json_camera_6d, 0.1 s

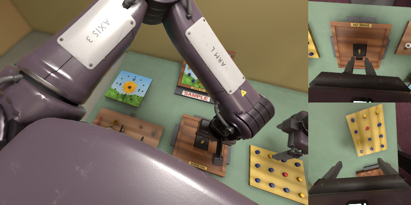R 429 133 514, 0 51 86, -49 75 -44, 110. L 199 129 563, 5 37 93, -93 -31 18, 30. Base. Head 29 60. Camera 655, 0 -50 -86
{"right": {"position": [0.429, 0.133, 0.514], "rotation": [0.871, 0.422, -0.251, -0.491, 0.752, -0.440], "gripper": 0.110}, "left": {"position": [0.199, 0.129, 0.563], "rotation": [-0.353, 0.875, -0.331, -0.934, -0.310, 0.178], "gripper": 0.030}, "base": [0.000, 0.000, 0.000], "head": [0.514, 1.040]}

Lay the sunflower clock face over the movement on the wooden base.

{"right": {"position": [0.430, 0.133, 0.514], "rotation": [0.871, 0.423, -0.250, -0.491, 0.752, -0.440], "gripper": 0.110}, "left": {"position": [0.200, 0.130, 0.563], "rotation": [-0.353, 0.876, -0.329, -0.934, -0.309, 0.179], "gripper": 0.030}, "base": [0.000, 0.001, 0.010], "head": [0.514, 1.040]}
